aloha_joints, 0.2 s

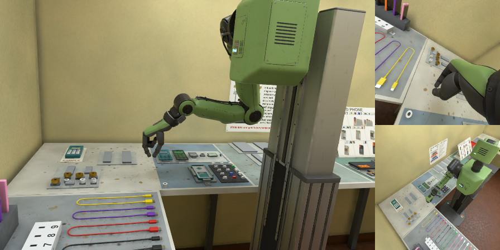R joints -28 19 130 -66 27, 333 -237 119, 2 -1 -100, 97 -23 2, 0, tips 16 38 124, 16 57 124, 7 43 73, -10 40 65. Torso joints 825. Base. Camera 424 767 478, -21 -95 -23, -98 20 7
[-0.487, 0.324, 2.270, -1.154, 0.472, 0.00, 0.016, 0.038, 0.124, 0.016, 0.057, 0.124, 0.007, 0.043, 0.073, -0.010, 0.040, 0.065, 0.825, 0.000, 0.000, 0.000]

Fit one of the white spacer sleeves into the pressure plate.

[-0.503, 0.317, 2.266, -1.132, 0.462, 0.00, 0.015, 0.037, 0.124, 0.016, 0.057, 0.124, 0.007, 0.044, 0.074, -0.010, 0.040, 0.065, 0.825, 0.000, 0.000, 0.000]
